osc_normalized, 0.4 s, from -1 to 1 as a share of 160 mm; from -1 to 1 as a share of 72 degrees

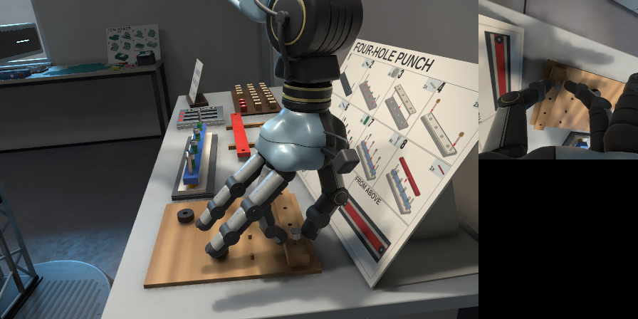R 808 -364 57, -9 -3 -99, -93 -34 10, 23, tips 0 -24 176, 30 125 157, 0 22 178, -30 124 157. Base. Camera 768 -801 360, -7 91 -40, 100 4 -8

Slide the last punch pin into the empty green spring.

[0.000, 0.000, 0.000, 0.000, 0.000, 0.000, 0.84, 0.000, 0.030, 0.000, 0.000, 0.000, 0.000, 0.000, -0.033, 0.000, 0.000, 0.000, 0.000, 0.000, 0.000, 0.000]
